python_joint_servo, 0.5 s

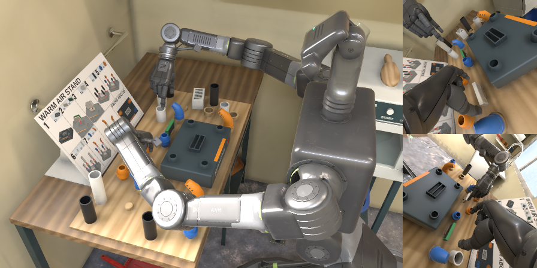R joints 81 43 -65 57 110 -92 -77, 557 -298 179, 0 0 -100, -1 100 0, 52, tips 15 1 124, 15 93 125, 6 44 74, -10 40 66, -21 39 60. L joints 67 1 -53 54 74 -75 -50, 554 -77 82, 1 0 -100, -2 100 0, 53, tips 15 0 125, 15 -93 126, 6 -43 74, -10 -40 66, -22 -39 60. Torso joints 276. Base. Camera 90 770 1009, 23 -72 -65, -95 -31 0
right.servo_j([1.419, 0.755, -1.127, 0.988, 1.914, -1.604, -1.342])
right.gripper.move(0.052)
right.move_thumb(0.015, 0.001, 0.124)
right.move_index(0.015, 0.093, 0.125)
right.move_middle(0.006, 0.044, 0.074)
right.move_ring(-0.010, 0.040, 0.066)
right.move_little(-0.021, 0.039, 0.060)
left.servo_j([1.164, 0.016, -0.923, 0.944, 1.298, -1.308, -0.869])
left.gripper.move(0.053)
left.move_thumb(0.015, 0.000, 0.125)
left.move_index(0.015, -0.093, 0.126)
left.move_middle(0.006, -0.043, 0.074)
left.move_ring(-0.010, -0.040, 0.066)
left.move_little(-0.022, -0.039, 0.060)
torso.move(0.276)
base.move(0.000, 0.000, 0.000)

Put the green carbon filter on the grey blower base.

right.servo_j([1.364, 0.758, -1.123, 0.996, 1.903, -1.564, -1.369])
right.move_little(-0.020, 0.039, 0.060)
left.servo_j([1.165, 0.015, -0.923, 0.943, 1.298, -1.308, -0.871])
left.move_little(-0.021, -0.039, 0.060)
